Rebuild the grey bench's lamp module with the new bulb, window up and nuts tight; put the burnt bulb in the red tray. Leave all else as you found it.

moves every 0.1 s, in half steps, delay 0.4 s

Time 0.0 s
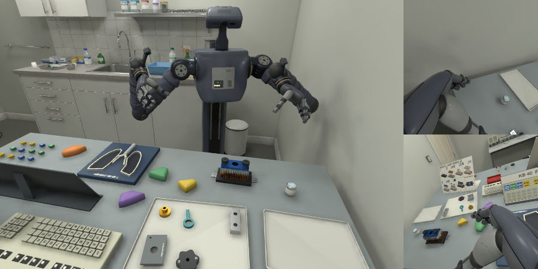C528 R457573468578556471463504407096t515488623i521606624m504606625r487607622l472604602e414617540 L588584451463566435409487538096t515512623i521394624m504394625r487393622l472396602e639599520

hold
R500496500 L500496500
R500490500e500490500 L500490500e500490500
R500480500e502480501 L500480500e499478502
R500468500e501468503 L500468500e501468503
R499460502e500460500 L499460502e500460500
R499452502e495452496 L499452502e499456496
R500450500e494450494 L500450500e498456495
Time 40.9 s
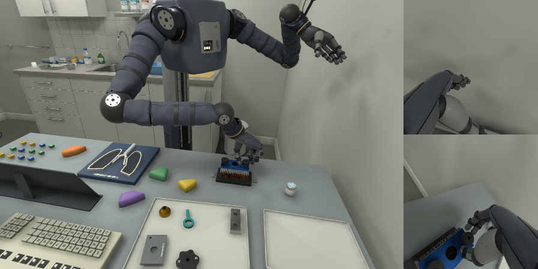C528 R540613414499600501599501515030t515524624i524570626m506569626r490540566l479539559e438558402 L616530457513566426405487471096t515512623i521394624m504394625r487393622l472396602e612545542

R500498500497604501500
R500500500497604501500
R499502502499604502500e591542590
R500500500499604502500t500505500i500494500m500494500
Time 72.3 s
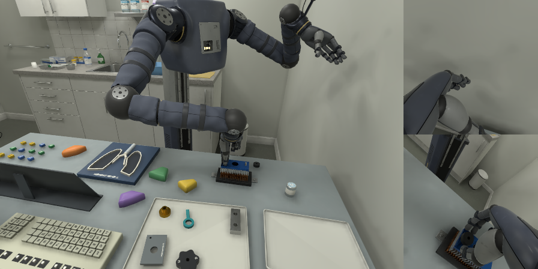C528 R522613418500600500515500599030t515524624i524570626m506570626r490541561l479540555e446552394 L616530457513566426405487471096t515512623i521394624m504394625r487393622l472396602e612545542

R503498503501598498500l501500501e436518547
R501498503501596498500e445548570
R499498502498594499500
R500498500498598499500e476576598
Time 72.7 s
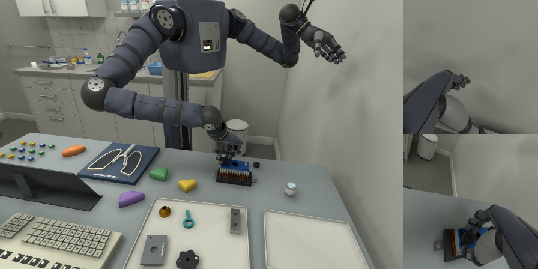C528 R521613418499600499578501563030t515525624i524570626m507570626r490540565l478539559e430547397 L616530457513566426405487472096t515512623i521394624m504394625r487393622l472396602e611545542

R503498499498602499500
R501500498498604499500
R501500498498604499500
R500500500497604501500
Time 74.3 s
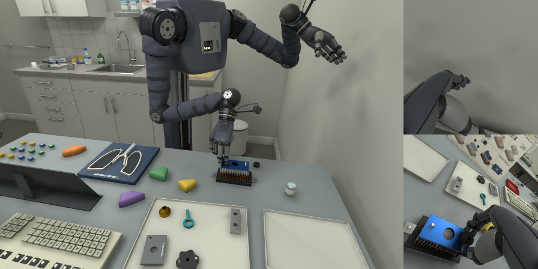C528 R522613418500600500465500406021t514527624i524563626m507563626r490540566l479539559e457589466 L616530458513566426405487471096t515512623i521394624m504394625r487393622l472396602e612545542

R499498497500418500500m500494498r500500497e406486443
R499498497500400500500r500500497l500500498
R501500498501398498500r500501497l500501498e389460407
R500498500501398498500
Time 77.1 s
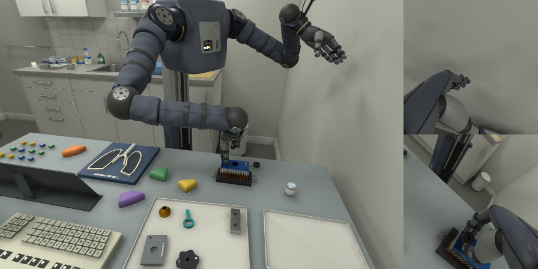C528 R522612418500600500505500600018t514530624i524563625m506563625r490543556l478542551e447552395 L616530457513566426405487471096t515512623i521394624m504394625r487393622l472396602e611545542

R485486565500540500500t503513497i498492497m500495498
R482500581500576500500
R479516584500592500500
R481528576501594498500
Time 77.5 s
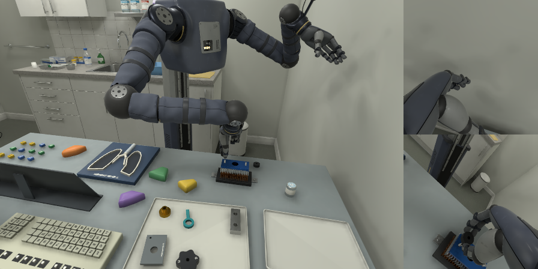C528 R521607421500600500506500600018t514530624i524563625m506563625r490543556l478542551e446551394 L616530457513566426405487471096t515512623i521394624m504394625r487393622l472396602e611545542

R487548553501594498500
R496568530501594498500
R500580513501594498500e443560599
R501580504501594498500
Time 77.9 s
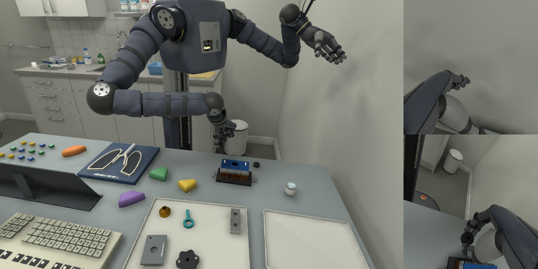C528 R517609437499600499557501582018t515529624i524563625m506562625r490543556l478542551e433550398 L616530457513566426405487472096t515512623i521394624m504394625r487393622l472396602e612545542

R497562501498566499500
R496540501496528499500t501511497i499493498m500496499
R499522497t500505499i499497499m500498499
Rt500499500i500501500m500501500
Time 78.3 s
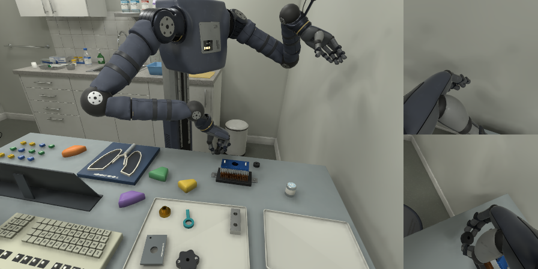C528 R517621443499600501594501535018t515529624i524563625m506562625r490543556l478542551e419557413 L616530457513567426405487471096t515512623i521394624m504394625r487393622l472396602e612545542

Rt500498500i500502500m500502500
Rt500497500i500503500m500503500
R499500502t500496500i500504500m500504500
Rt500495500i500505500m500506500r500498504l500499503
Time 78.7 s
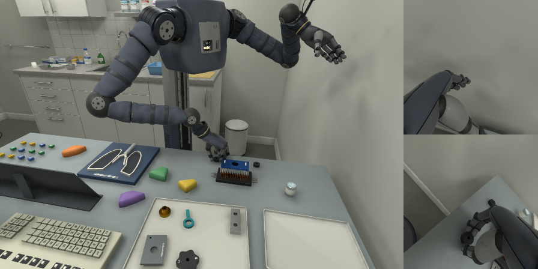C528 R516630443500600500600500506019t515529624i524564625m506563625r490543556l478542551e415565427 L616530458513566426405487471096t515512623i521394624m504394625r487393622l472396602e612545542

Ri500504500r500499504
Rm500504500r500498507l501498506
Rt501499500l500499504
Rr500500503l500500503
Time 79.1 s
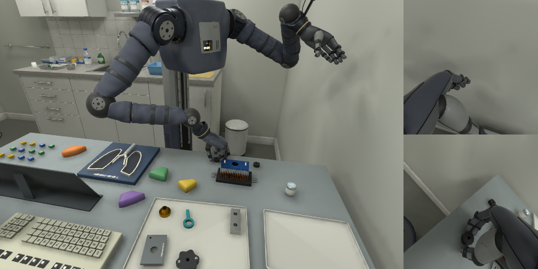C528 R516631443500600500600500506027t514525624i524568625m506567625r490543556l478542551e415565427 L616530458513566426405487471096t515512623i521394624m504394625r487393622l472396602e612545542

Rr500500502l500500502
Rr500500502
hold
Rr500500502l501500501
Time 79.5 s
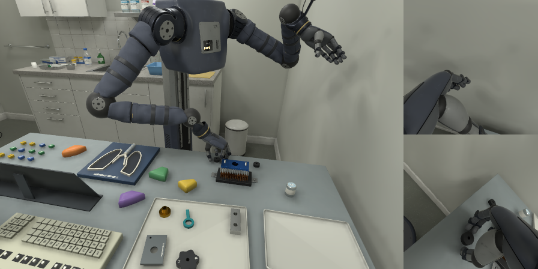C528 R516631443500600500600500506034t515522624i524571625m506571625r490541563l478540557e415565427 L616530457513566426405487471096t515512623i521394624m504394625r487393622l472396602e612545542

R500498500500502500500t500497500i500503500m500503500r500499501
R501466503500532500500
R501426503500570500500i500503500l500499501
R503406499500594500500t500496500i500504500m500503500
R503406491500600500500t500497500i500503500
R513428469499600502500t500495500i500505500m500505500
R529458442499600502500t500498500i500502500m500502500e618562610
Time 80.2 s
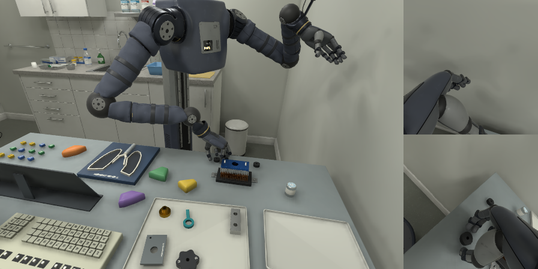C528 R516628443500600500600500497038t515520624i524573625m506574625r490540566l479540559e414566431 L616530457513567426405487471096t515512623i521394624m504394625r487393622l472396602e612545542

R542484424499600502500t500495500i500505500m500505500e637560528
R548498413499600502500t500498500i500502500m500502500e645550480
R547504411497600501500t500494500i500506500m500506500e654534491
R544508418499596502500t500498500i500502500m500502500e652520501
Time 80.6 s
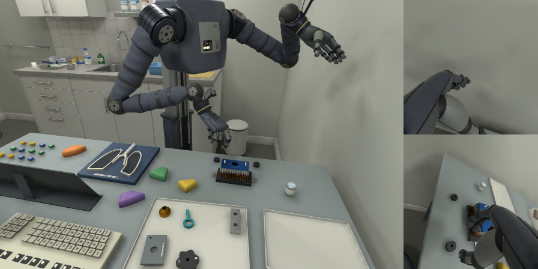C528 R518610441501600501574500433045t515517624i524577625m506577625r490540566l479539560e420577464 L616530458513566426405487471096t515512623i521394624m504394625r487393622l472396602e612545542

R531522449500566500500t500493500i500506500m500506500e599508495
R516538478498528499500t500498500i500502500m500502500e532502494
R503550492t500496500i500504500m500504500e496500499
R497552497t500504500i500497500m500498500
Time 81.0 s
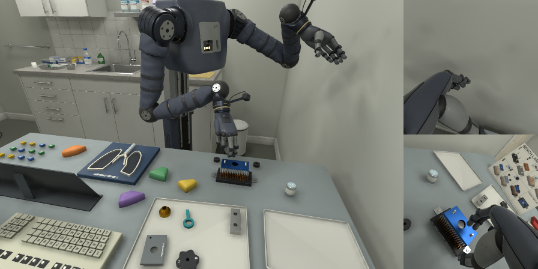C528 R527608423500600500509500400054t515513624i524581625m506581625r490540566l479539560e450588467 L616530457513567427405487471096t515512623i521394624m504394625r487393622l472396602e612545542

R498536499t500509500i500489500m500489500
R500514500t500504500i500499500m500499500
Rt501509500i500497500m500497500r500501499l500501499
Rt501514499i499496500m500496499r500500497l501500497
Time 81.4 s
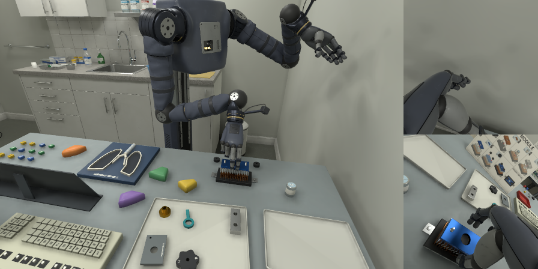C528 R531616416500600500479500402063t515508624i524586625m506586625r490540566l479539560e462589467 L616530458513566426405487471096t515512623i521394624m504394625r487393622l472396602e612545542

Rt501518498i499492500m500492499
Ri499492499r500500497l501501497
Rt501517497i499490499m500491498r500500497l501501497
Rt501518497r500500497
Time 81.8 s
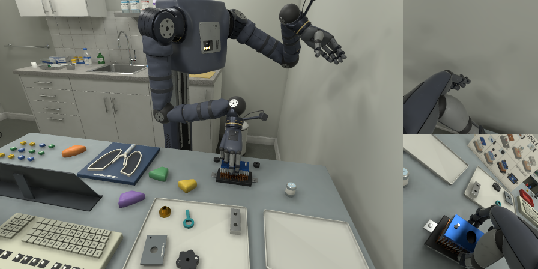C528 R531621416500600500479500402055t515513624i524582625m506582625r490540566l478539560e461589467 L616530458513566426405487471096t515512623i521394624m504394625r487393622l472396602e612545542

R500500500r500500497l500500498
Rr500500497l500500498
hold
R501498498r500501498l500501498
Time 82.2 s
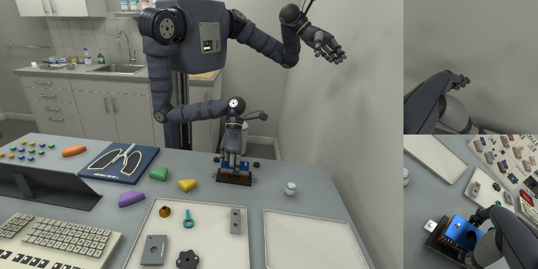C528 R531621416501600500480500402051t515515624i524581625m507581625r490540562l479540556e461589467 L616530457513566426405487471096t515512623i521394624m504394625r487393622l472396602e612545542

R504494495
R504490495
R501488498r499501499l500501499
R497486501
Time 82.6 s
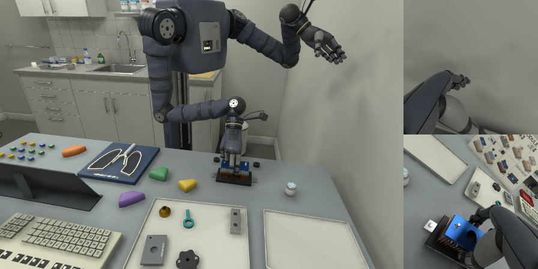C528 R531621416500600500479500402051t515515624i523581625m507581625r491540558l479540553e461589467 L616530457513566426405487471096t515512623i521394624m504394625r487393622l472396602e612545542

R496486505
R496488505i500492499m499492499r500501499
R499486502
R500476500
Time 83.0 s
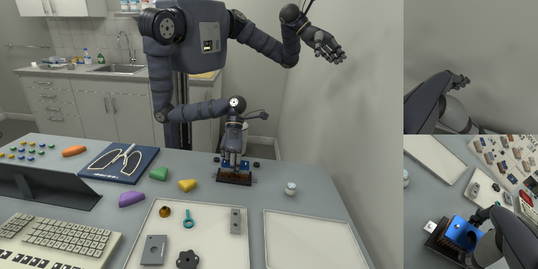C528 R531619416500600500479500402051t514514624i523580626m507580625r490541557l478541551e461589467 L616530458513566426405487471096t515512623i521394624m504394625r487393622l472396602e612545542

R501466498
R503456499
R501452503e514500478
R507464528e509500482
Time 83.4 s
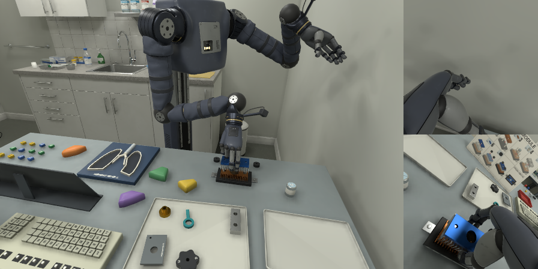C528 R531617416500600500479500402051t515515624i524581625m506581625r490542556l478542551e461589467 L616530457513566426405487471096t515512623i521394624m504394625r487393622l472396602e612545542

R513482558e507500498
R517494576e507500505
R518500581e507498505
R517516576e504498506
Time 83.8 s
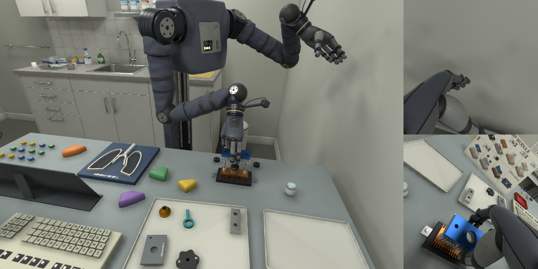C528 R531608417501600500479500402051t515515624i524581625m506581625r490542556l478542551e464589465 L616530457513566426405487471096t515512623i521394624m504394625r487393622l472396602e612545542

R515536565e499500510
R509558541e489500513
R503572516502500501500
R499576502
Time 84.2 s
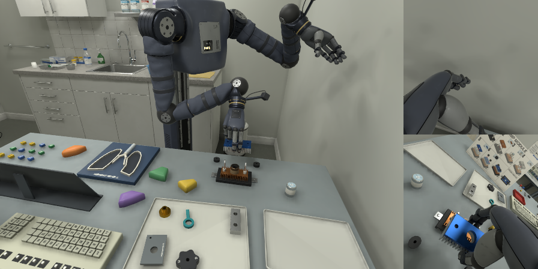C528 R535607433501600499479499402051t515515624i524581625m506581625r490542556l478542551e465589465 L616530458513566426405487471096t515512623i521394624m504394625r487393622l472396602e612545542

R498570499
R500552500
R500532500t500515498i500492500m500493499r500501500
R500514500t500506500i500497500m500497500
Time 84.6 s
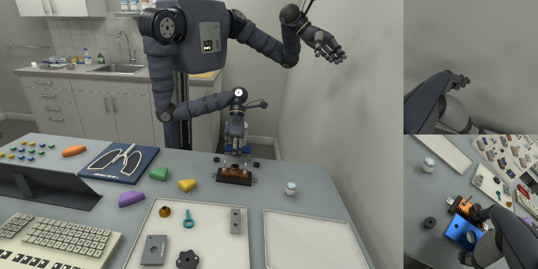C528 R537618440500600500479500402051t515515624i524581625m506581625r490542556l478542551e463588468 L616530457513566426405487471096t515512623i521394624m504394625r487393622l472396602e612545542

Rt500499500i500501500m500501500r500499500
Rt500498500i500502500m500502500r500499500
Rt500497500i500503500m500503500
Rt500496500i500504500m500504500
